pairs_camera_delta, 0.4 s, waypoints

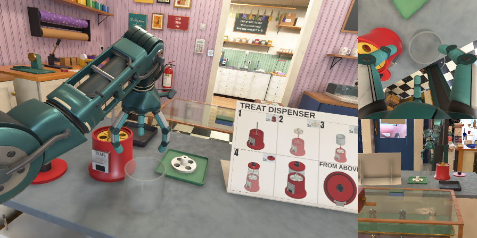R -100 59 504, -9 92 38, 18 39 -90, 101, tips 0 -58 152, 51 29 153, -51 29 153. Base. Camera 410, 12 -93 -35

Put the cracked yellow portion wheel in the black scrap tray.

position x=-47 y=-85 z=+25 rotation rx=+4.3 ry=+2.9 rz=-4.6 grip=-29 thumb thumb_x=+0 thumb_y=+9 thumb_z=+0 index index_x=-16 index_y=-10 index_z=+0 middle middle_x=+16 middle_y=-10 middle_z=+0 | base forward=+0 left=+0 turn_left=+0.0
